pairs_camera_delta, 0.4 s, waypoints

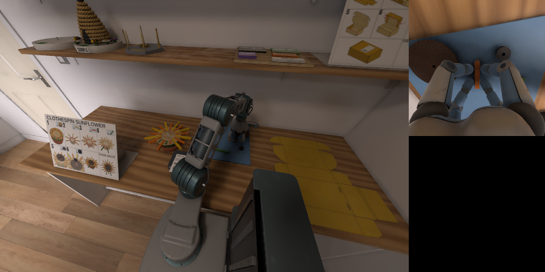R 210 17 898, 0 72 70, -92 28 -29, 28, tips 0 -23 158, 24 0 157, 0 24 157, -23 0 158. Base. Head -78 44. Camera 674, 0 -72 -69

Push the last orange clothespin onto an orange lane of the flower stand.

position x=+0 y=+0 z=+0 rotation rx=+0.1 ry=+0.0 rz=-0.1 grip=-9 thumb thumb_x=+0 thumb_y=+5 thumb_z=+0 index index_x=-5 index_y=+0 index_z=+0 middle middle_x=+0 middle_y=-5 middle_z=+0 ring ring_x=+5 ring_y=+0 ring_z=+0 | base forward=+0 left=+0 turn_left=+0.0 | head pan=+0.1 tilt=+0.0
